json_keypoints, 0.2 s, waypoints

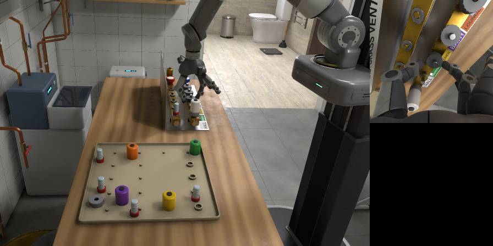R 449 -342 80, -2 0 -100, -97 -26 2, 43, tips 0 -31 176, 30 125 156, 0 35 179, -30 124 157. Base. Camera 890 945 677, -28 -84 -47, -96 28 6
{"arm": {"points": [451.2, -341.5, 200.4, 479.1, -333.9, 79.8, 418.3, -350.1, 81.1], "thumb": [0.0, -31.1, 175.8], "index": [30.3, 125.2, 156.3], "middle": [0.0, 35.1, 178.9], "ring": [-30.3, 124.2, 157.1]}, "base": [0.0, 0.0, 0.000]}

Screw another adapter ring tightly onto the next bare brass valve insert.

{"arm": {"points": [445.5, -348.1, 199.4, 469.7, -338.4, 78.8, 416.3, -359.4, 80.0], "thumb": [0.0, -31.6, 175.9], "middle": [0.0, 28.1, 177.9], "ring": [-30.3, 123.6, 157.7]}}
